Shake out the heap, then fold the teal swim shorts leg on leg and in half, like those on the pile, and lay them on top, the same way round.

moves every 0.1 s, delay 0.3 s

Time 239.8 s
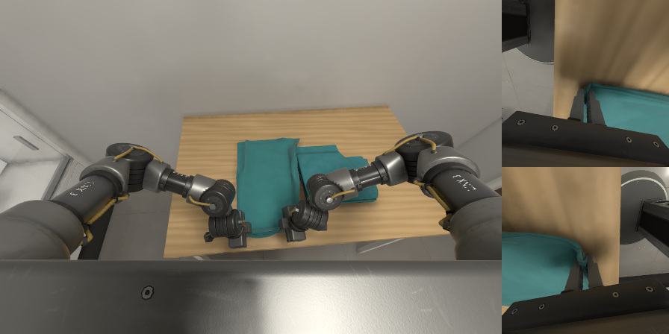C558 R527687299477597507508509401010e598593315 L493687295522597510492491599007e423603316 E500558

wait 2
R501493502 L499492503
R501483503501501500500 L498482505501500500500
R500476503502501501500 L499474506503500500500
R500473503503500501500 L499473506503500500500
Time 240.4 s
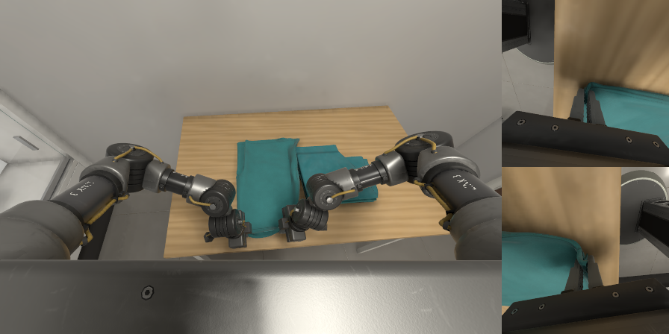C558 R527686299477597507508509401010e598593315 L493687295522597510492491599007e423603316 E500558

R499471510504500502500 L499471511504500499500
R498470518504500502500 L498470519505500499500
R497470523505500502500e503473510 L497470524506500499500e502468518
R497470525505499502500e503472510 L497471525506500499500e504460519
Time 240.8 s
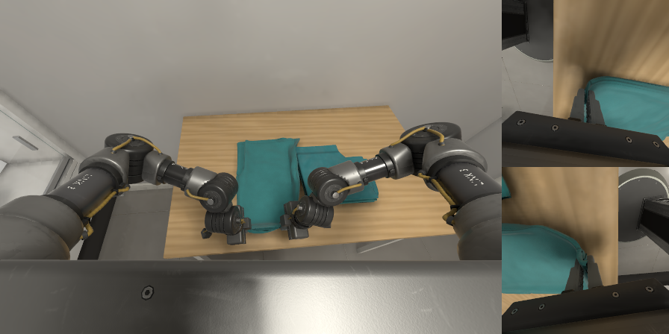C558 R527677300476596510508512401009e599588316 L493677297523596513492488599006e425598319 E500558

R498470525506499502500e504473508 L497470524506501499500e502460517
R498470524505499503500e506474506 L497470523505501499500e498465512
R498470523505500503500e506475504 L497470523505500499500
R497469524506500503500 L497470524506500499500
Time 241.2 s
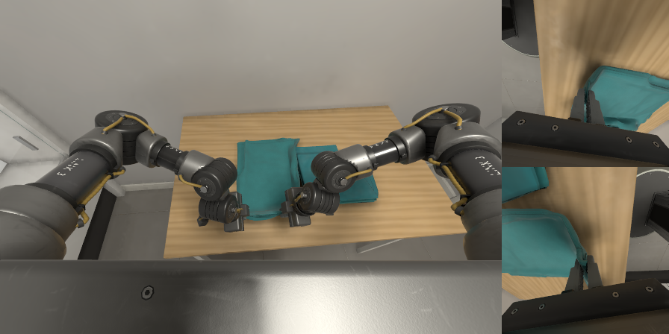C558 R526665309472595516507519402009e600578320 L492665306525595521492480598006e426587325 E500558

R497469524506500502500 L497469524506500498500e496464508
R498471522505499502500 L497472522506501498500e495462508
R499481515 L498481515e496473505
R500492506502500501500 Le499490501
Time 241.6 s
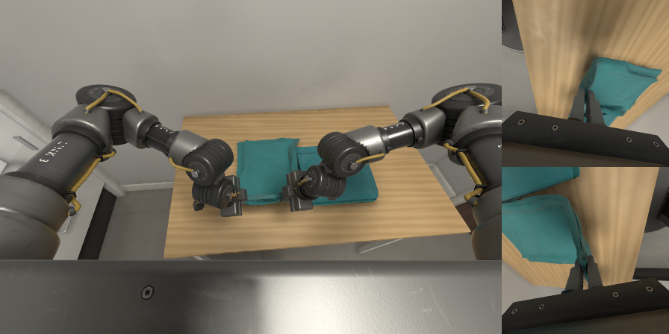C558 R525655317469593522507525404009e602568322 L491655314526593527492474596006e424574330 E500558

hold
hold
hold
hold
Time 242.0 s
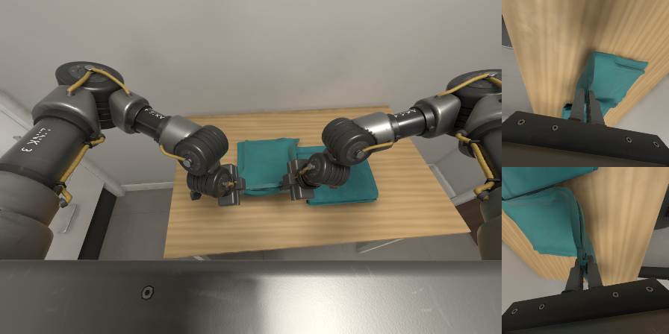C558 R525647323467591527507530405009e604562323 L491647321528591531492470595006e423564332 E500558

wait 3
R499488511503499500500 L498487512504500500500
R497475523507499501500 L497475524507500500500
R496467531509499502500 L496467532509501500500
R495466532509499502500 L496467532510501500500
